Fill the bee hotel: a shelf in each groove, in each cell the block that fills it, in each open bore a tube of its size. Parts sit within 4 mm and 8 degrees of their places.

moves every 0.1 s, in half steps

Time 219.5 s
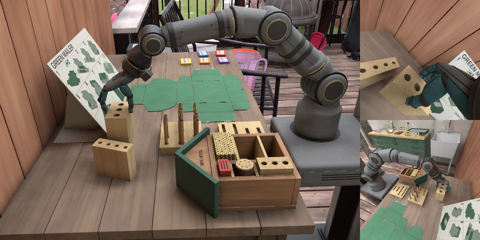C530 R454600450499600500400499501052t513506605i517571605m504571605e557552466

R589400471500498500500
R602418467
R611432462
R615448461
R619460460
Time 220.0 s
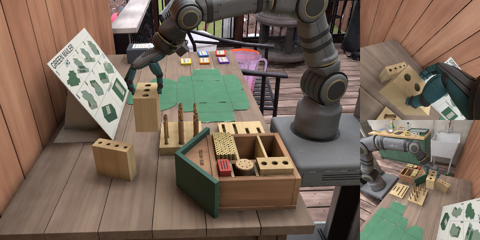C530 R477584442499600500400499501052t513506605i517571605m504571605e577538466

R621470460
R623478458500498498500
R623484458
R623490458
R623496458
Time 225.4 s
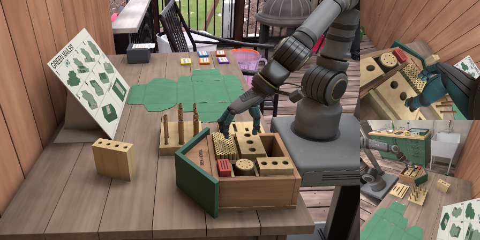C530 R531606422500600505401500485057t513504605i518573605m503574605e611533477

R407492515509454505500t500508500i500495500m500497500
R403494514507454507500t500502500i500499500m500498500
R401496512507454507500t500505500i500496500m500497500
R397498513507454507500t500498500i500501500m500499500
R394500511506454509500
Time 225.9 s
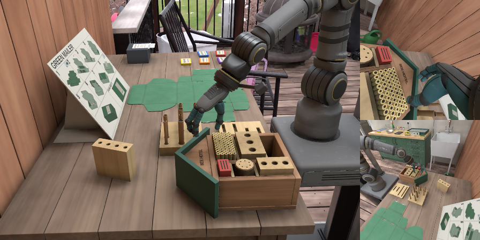C530 R512604424495599509410499456049t513509605i518570605m503571605e599533472

R390502512506454509500m500501500
R386502510506454509500
R384504507506454509500
R381504505504452510500
R379506503502452510500
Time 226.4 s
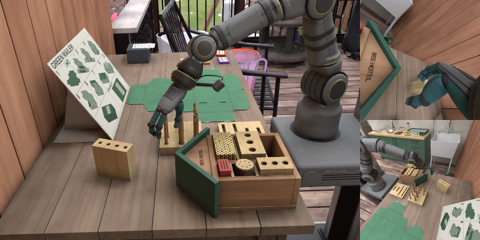C530 R485605426485598510433498425052t513507605i518572605m503572605e579538466

R375508502502452510500
R372512500500454510500
R374516498500456510500
R397520501499464508500
R423522500499472506500
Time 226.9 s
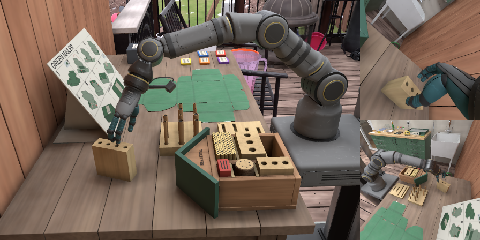C530 R457608426476597505462495408053t513507605i518572605m503572605e552557465

R458516501
hold
R496502503500498502500
R500498502
hold
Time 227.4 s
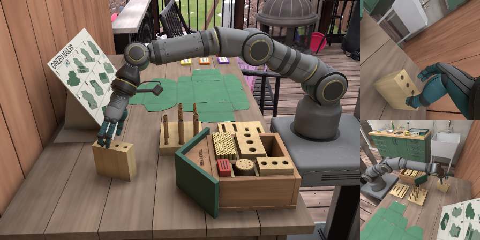C530 R452610426474597503469495405053t513507605i518572605m503572605e546566465

hold
R500514502
R500528502498502500500
R500534502
R500530502500502502500
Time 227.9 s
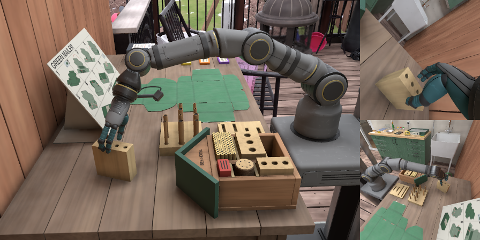C530 R452614426474597503468494405053t513507605i518572605m503572605e546565466

R502520502500502502500
R502510502
hold
Rt500502500i500497500m500497500
Rt500505500i500495500m500495500
Ri500495500m500495500
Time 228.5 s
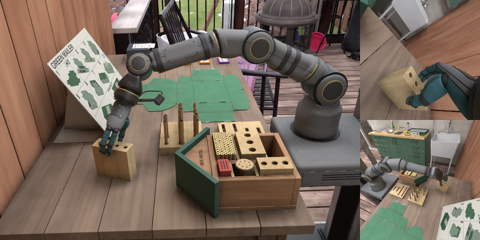C530 R452617426473596503467494406050t513508605i518570605m503570605e547565466

Rt500504500i500495500m500495500
Rt500504500i500495500m500495500
Rt500504500i500495500m500495500
Rt500504500i500495500m500495500
Rt500504500i500495500m500495500
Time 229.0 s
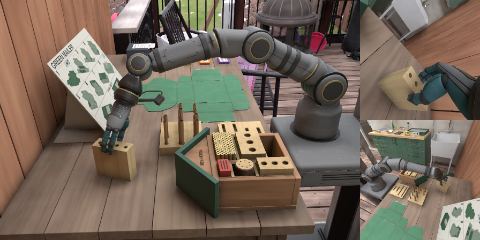C530 R452617426473596503467494406037t513514605i518563605m504563605e547565466

Rt500504499i500498499m500499499
Rt500512498i500494499m500498499
Rt501519496i500490498m500495498
Rt501519496i500489498
Rt501519496i499487497m500492498
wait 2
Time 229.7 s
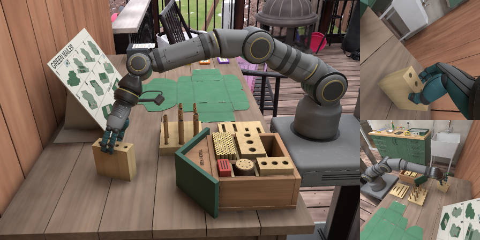C530 R452617426473596503467494406033t513516604i517561605m503561605e547565466

hold
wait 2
R504468501500502500500
R514438498500506500500e522470488
R539408494500516500500
R567396487500528500500
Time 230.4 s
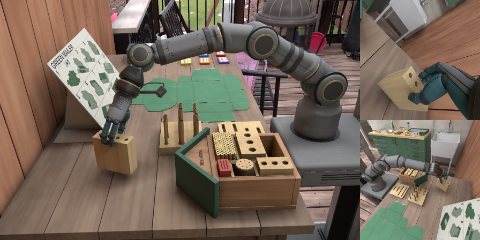C530 R454608425474596504464494407033t513516605i517561605m503561605e550560465

R589396486500538500500
R601402486500542500500
R607410487500544500500
R612418488500544500500
R616424489500544498500
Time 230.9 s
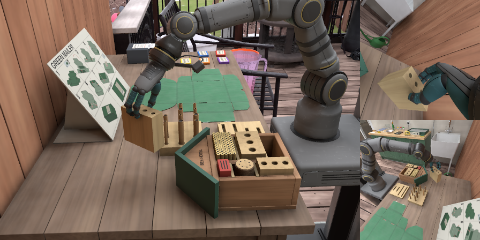C530 R473590422475596511440494420033t513515605i517561605m503561605e576539463

R618430489500544498500
R620436491502544498500
R620440493502544498500
R621442495502542500500
R621444497502542500500
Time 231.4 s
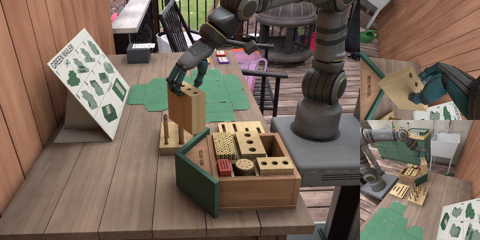C530 R503574420481596519416494446033t513515605i517561605m503561605e597533471

R623446498502542500500
R625450498502542500500
R626452500502542500500
R626456500502542498500
R626460502502542498500
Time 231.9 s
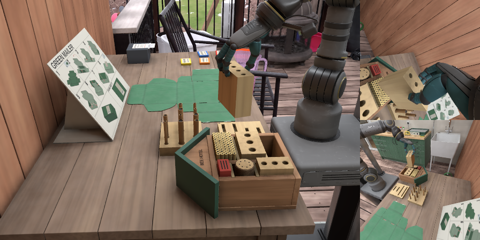C530 R528565420487596523404494472033t513515605i517561605m503561605e607533480

R624468502502540498500
R606484503502532500500
R580500503502524498500
R547504503502514498500
hold
